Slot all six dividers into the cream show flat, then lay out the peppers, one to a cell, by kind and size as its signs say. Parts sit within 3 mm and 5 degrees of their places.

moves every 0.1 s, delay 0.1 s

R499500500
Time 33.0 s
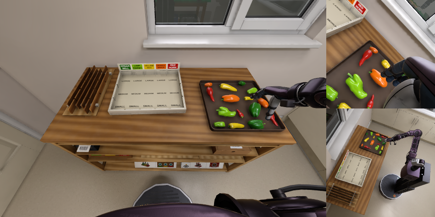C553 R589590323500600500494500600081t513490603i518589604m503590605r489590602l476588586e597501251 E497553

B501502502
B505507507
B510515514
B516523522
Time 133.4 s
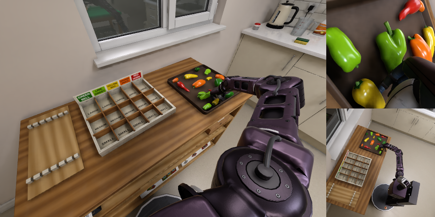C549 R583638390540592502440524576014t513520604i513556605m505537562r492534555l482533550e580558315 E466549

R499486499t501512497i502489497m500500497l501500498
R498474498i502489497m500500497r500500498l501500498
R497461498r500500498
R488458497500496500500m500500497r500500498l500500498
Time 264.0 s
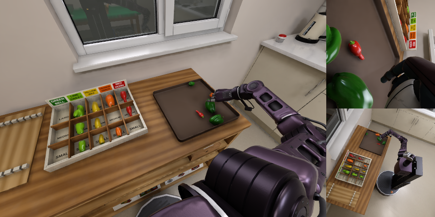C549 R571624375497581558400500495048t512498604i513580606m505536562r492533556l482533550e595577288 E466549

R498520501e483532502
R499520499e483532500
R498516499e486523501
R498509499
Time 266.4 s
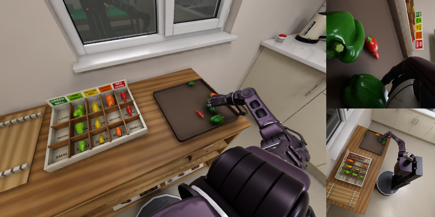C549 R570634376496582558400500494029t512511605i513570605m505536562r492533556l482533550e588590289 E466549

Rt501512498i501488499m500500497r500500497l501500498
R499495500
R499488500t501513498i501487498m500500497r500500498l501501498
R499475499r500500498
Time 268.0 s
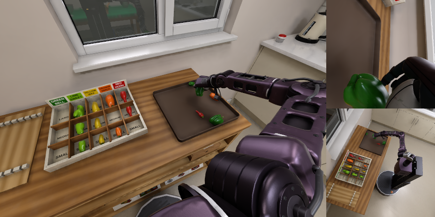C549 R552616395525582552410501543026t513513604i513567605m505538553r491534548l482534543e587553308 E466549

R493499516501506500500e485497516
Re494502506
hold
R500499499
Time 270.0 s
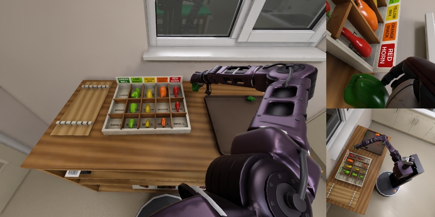C549 R549617403530581550414500551026t513513604i513567605m505538553r492535547l482535542e580549315 E466549

B504506584
R499499498 B504506582
B504506576
B504505571
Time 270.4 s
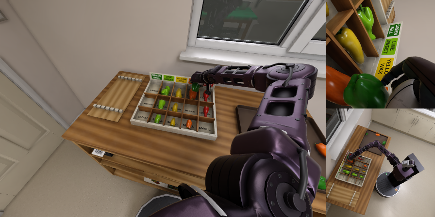C549 R549617403530581550414500551026t513513604i513567605m505538553r492535547l482535542e580549315 E466549

B504505566
B503504560
B502504551
B502503544
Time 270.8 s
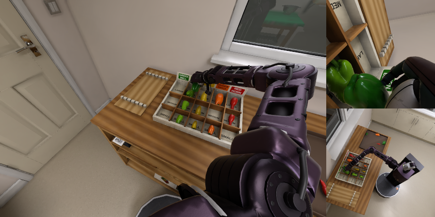C549 R550617403530581550414500551026t513513604i513567605m505538553r492535547l482535542e580549315 E466549

B502502534
B501501524
B501501514
hold
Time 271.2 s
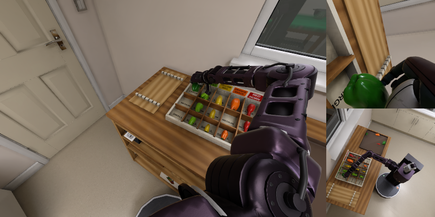C549 R550617403530581550414500551026t513513604i513567605m505538553r492535547l482535542e580549316 E466549

hold
hold
hold
hold
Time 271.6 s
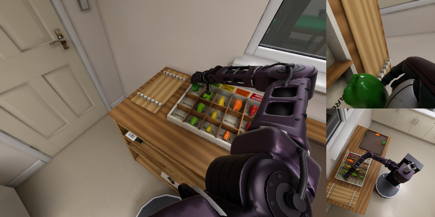C549 R550617403530581550414500551026t513513604i513567605m505538553r492535547l482535542e580549316 E466549

R500502503
R503505508
R505509515
R506512519
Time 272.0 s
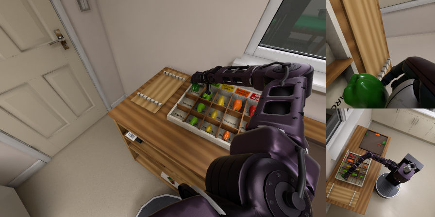C549 R550618405529581550414500551026t513513604i513567605m505538553r492535547l482535542e578549317 E466549

R505515515
R503517508
R501519502
R499520499
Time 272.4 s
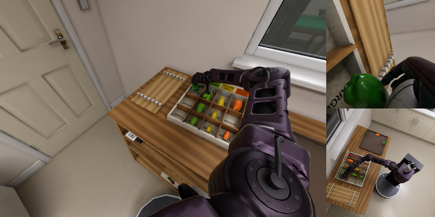C549 R553624411530581550414500551026t513513604i513567605m505538553r492535547l482535542e573556321 E466549

R499518498
R499513498
R499507498
hold
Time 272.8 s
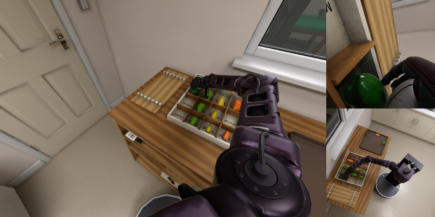C549 R553632411529581550414500551026t513513604i513567605m505538553r492535547l482535542e570562322 E466549

hold
hold
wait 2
R500498498
hold
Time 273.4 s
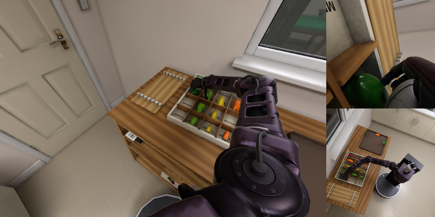C549 R553633411529581550414500551026t513513604i513567605m505538553r492535547l482535542e570563322 E466549

R499497498
hold
R499498498
hold
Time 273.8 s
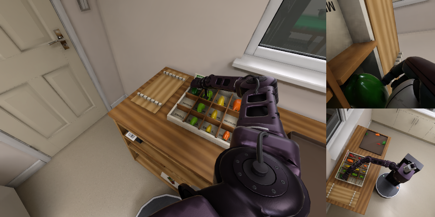C549 R553632411530581550414500551026t513513604i513567605m505538553r492535547l482535542e570563322 E466549

Rt501507499i500494499
Rt499500500i500499500
R499497498t500498500i500502500
Rt500496500i500504500
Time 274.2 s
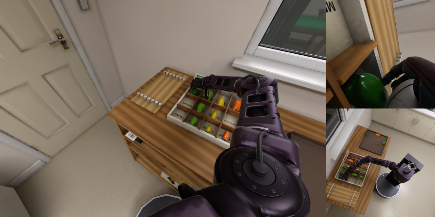C549 R553633411529581550414500551028t513512604i513568605m505538553r492535547l482535542e570563322 E466549

R499496498t500493500i500506500m500499502r500500501l500500501
R499495499t500494500i500504500m500500505l500498504
R498490499m500500506r500499505l500499503
R498484498t500499500m500500505r500499504l501498505
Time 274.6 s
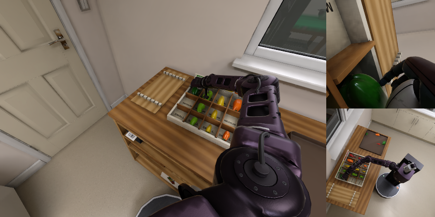C549 R553631411529581550414500551037t513506604i513573605m506537556r492535548l482534545e571562322 E466549

R499472498m500500504
R499459498m500499503r500500502l501499503
R503455496499503500500r500500502
R511461493498507501500m500500502l500500501
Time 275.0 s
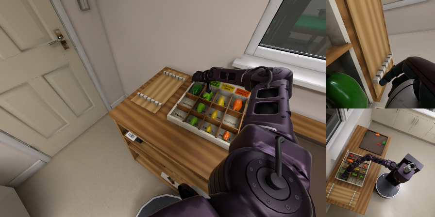C549 R553619411530581550414500551037t513505604i513573605m506536561r492534553l482533549e574555320 E466549

R524473488497513502500r500500502l500500501
R539485483495521504500
R550492479494528506500
R555496477494530507500
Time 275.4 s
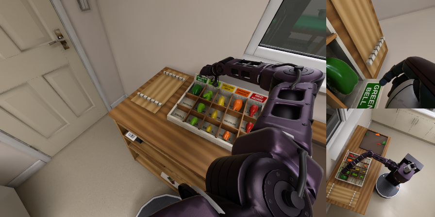C549 R565609406536585538427500569037t513505604i513573605m505537563r492534555l482532550e582550314 E466549

R558498476494532507500
R559499476495532508500
R555499477497530508500
R550499479498527507500e511503485
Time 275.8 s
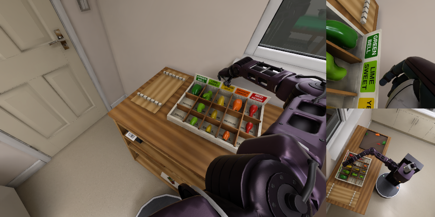C549 R589609396538591515464500593037t513505604i513573605m505537563r492534555l482532550e590554304 E466549

R539499483498522506500e507500491
R526499489499515504500
R513499494499508502500
hold
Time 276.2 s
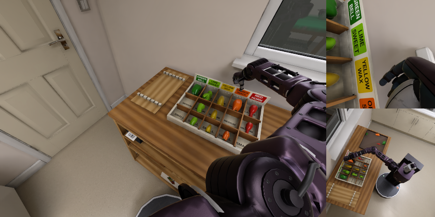C549 R603609389532595503490500600037t513505604i513573605m505537563r492534555l482532550e594555299 E466549

R500499499
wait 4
R498500500
hold
hold
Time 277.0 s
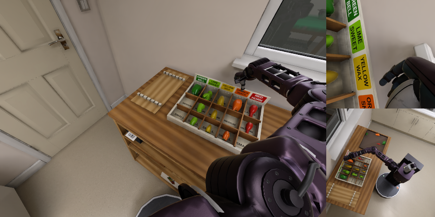C549 R604609389532595502491500600037t513505604i513573605m505537563r492534555l482532550e594555299 E466549

hold
B498499496
B493497483
B486493464
B480490447
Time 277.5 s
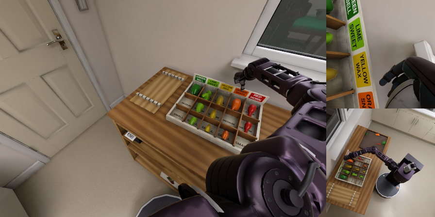C549 R604609389533594502491501600037t513505604i513573605m505537563r492534555l482532550e595555299 E466549

B475488437
B473488434
B474488437
B479490446
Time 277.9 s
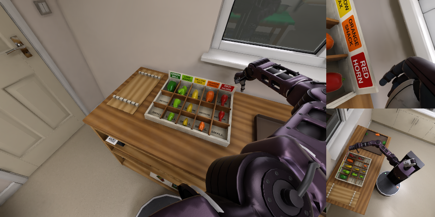C549 R604610389532595502492501600037t513505604i513573605m505537563r492534555l482532550e593555299 E466549

B485493462
R496500501 B493497480
B496497488
B494494480
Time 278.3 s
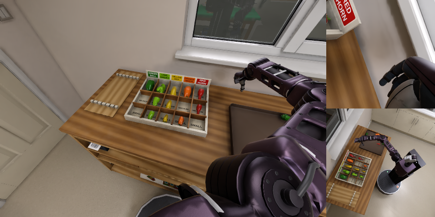C549 R603609390532595503491500600037t513505604i513573605m505537563r492534555l482532550e593555300 E466549

B488488463
B483484446
B479480436
B478480434
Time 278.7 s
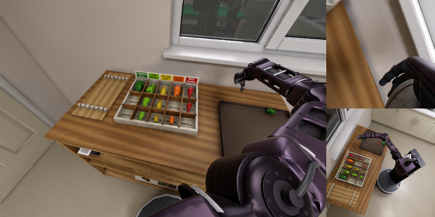C549 R605609389533594502492501600037t513505604i513573605m505537563r492534555l482532550e595555299 E466549

B480482441
B483485450
B489489466
B495495485
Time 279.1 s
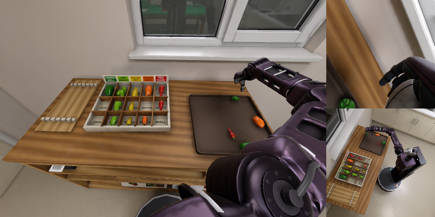C549 R604609389532595502491500600037t513505604i513573605m505537563r492534555l482532550e593555299 E466549

hold
hold
hold
hold
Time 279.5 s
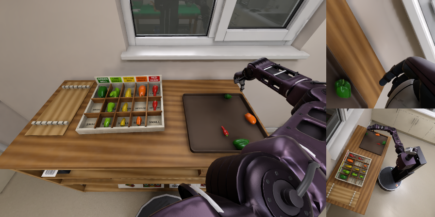C549 R604609389533595502491500600037t513505604i513573605m505537563r492534555l482532550e594555299 E466549

hold
hold
hold
R498506500500501500500
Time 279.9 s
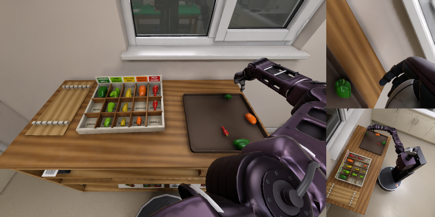C549 R604609389532595502491500600037t513505604i513573605m505537563r492534555l482532550e594555299 E466549

R499514502500503500500
R498527505500506500500
R498536507500508500500
R497540508501508499500
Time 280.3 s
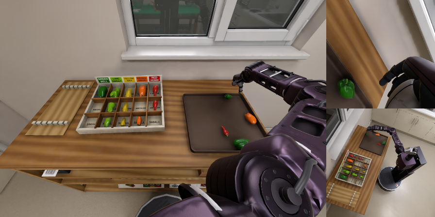C549 R604615390532595501496501600037t513505604i513573605m505537563r492534555l482532550e592555302 E466549

R497538507501507499500
R497531503501505500500e481510519
R498520499e490510509
R499510493
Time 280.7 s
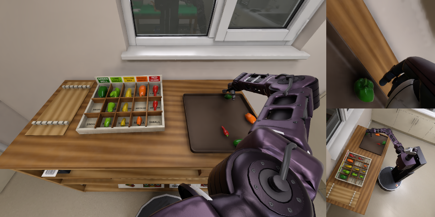C549 R603632393533595498506500600037t513505604i513573605m505537563r492534555l482532550e583557312 E466549

R499502489500500500500
R498499484
R498499483i500499500
R498499483i500498500
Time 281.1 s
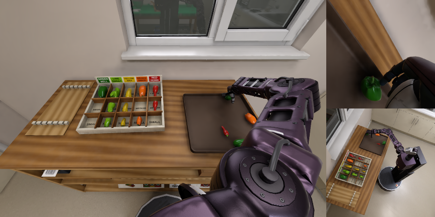C549 R603633390533595498506500600037t513505604i513574605m505537563r492534555l482532550e585556310 E466549

R498497485
R498491494
R499485505
R499485512
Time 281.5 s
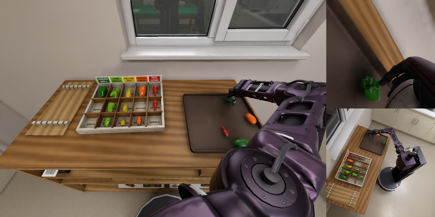C549 R603632385533595498506500600037t513505604i513572605m505537563r492534555l482532550e590555305 E466549

R499489513i500501500
R499494508
hold
hold
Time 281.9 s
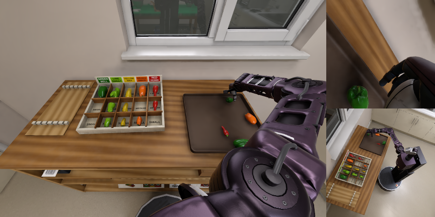C549 R603628389532595498506500600037t513505604i513573605m505537563r492534555l482532550e588555307 E466549

hold
hold
R500504501
R501510503
R500517503500499500500
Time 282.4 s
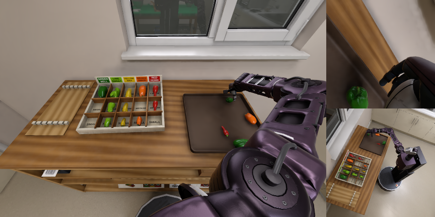C549 R603628390532595498506500600037t513505604i513573605m505537563r492534555l482532550e588555308 E466549

R499520502
R499519500
R498514499
R498508498
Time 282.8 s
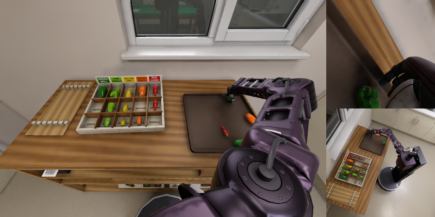C549 R604636391532595498505500600037t513505604i513573605m505537563r492534555l482532550e583558312 E466549

hold
hold
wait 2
Rt500505500i500495500
hold
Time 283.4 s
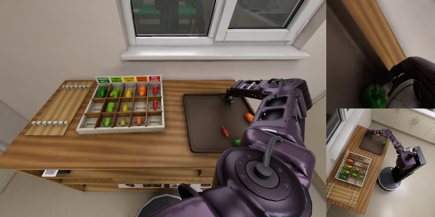C549 R603638391532595498505500600037t513505604i513573605m505537563r492534555l482532550e582559313 E466549

Rt500505500i500495500
Rt500504500i500495500
Rt500504500i500495500
Rt500504500i500495500
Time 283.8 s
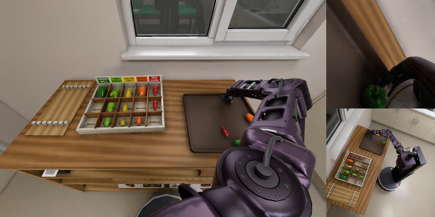C549 R603638391532595498505500600027t513511604i513566605m505537563r492534555l482532550e582559313 E466549

Rt500504500i500495500
Rt500504500i500495500
Rt500504500i500495500
Rt500502500i500497500
Rt500507499i500493499m500500498r500500499l500501499
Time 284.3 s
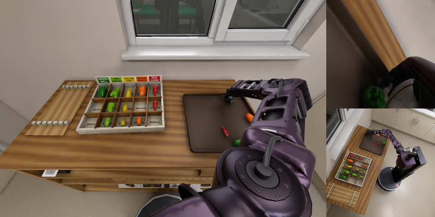C549 R603638391532595498505500600021t513515605i513561606m506537563r492534555l482532550e582559313 E466549

Rt500511498i501489497m500500497r500500497l501500498
R499498499t501512498
R499491499t501514498i502487497m500500497l501500498
R499480499m500500497r500500498l500500498
